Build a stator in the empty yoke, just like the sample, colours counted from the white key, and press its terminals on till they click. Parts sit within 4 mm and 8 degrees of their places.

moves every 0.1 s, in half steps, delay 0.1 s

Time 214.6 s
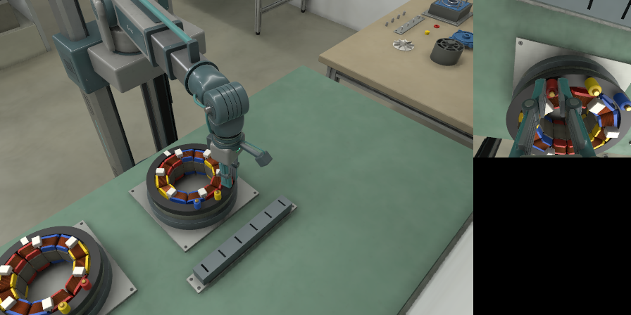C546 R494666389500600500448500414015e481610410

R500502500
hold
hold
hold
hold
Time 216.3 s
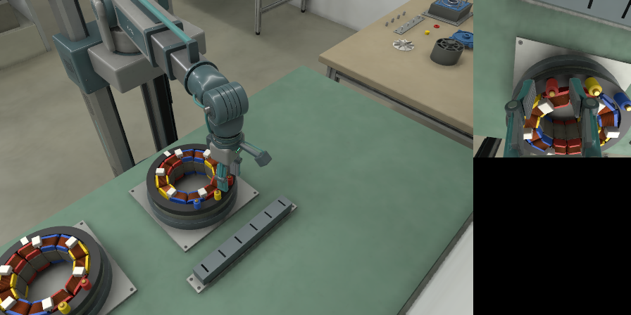C546 R494666389500600500448500414045e481610410

R506420490
R512394480
R521386467
R527392457
R526414458
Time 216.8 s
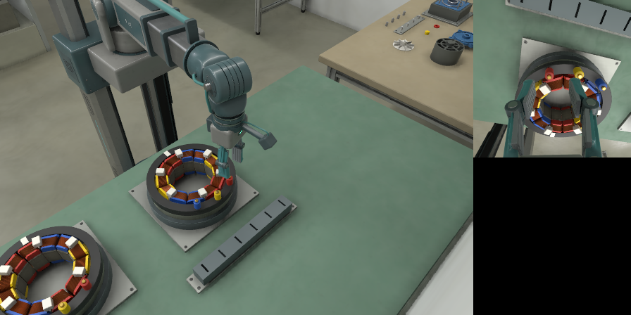C546 R496649386500600500448500414045e482597407

R521438467
R512466480
hold
hold
hold
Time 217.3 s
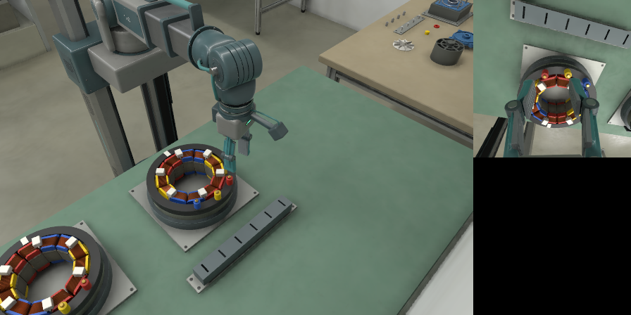C546 R499639380500600500448500414045e486587401

hold
hold
hold
hold
hold
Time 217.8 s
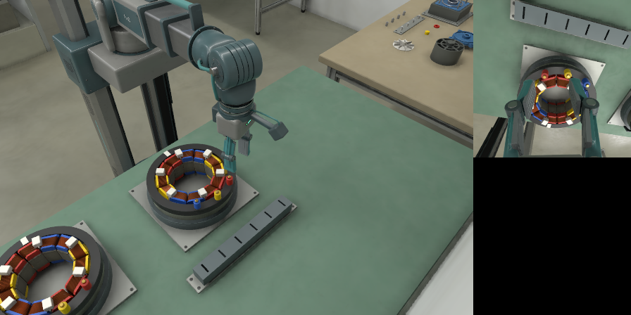C546 R499639380500600500448500414045e486587401

hold
hold
hold
hold
hold
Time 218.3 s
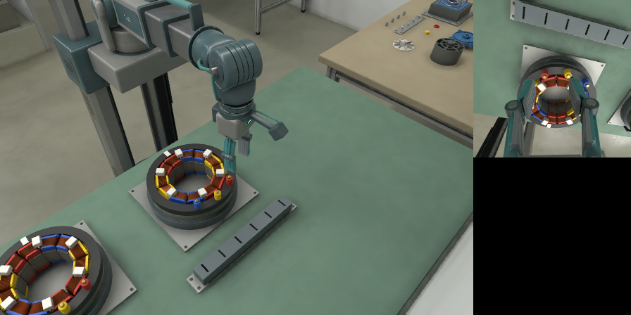C546 R499639380500600500448500414045e486587401

done
